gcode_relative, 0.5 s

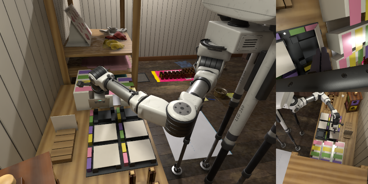R 744 -117 145, 6 -49 -87, 1 -87 49, 1. Base. Camera 697 601 659, -18 -81 -55, -98 19 4

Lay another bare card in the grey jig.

G91 G1 X-15.0 Y-1.4 Z-6.8 A-2.0 B-0.4 C0.2 S0.0
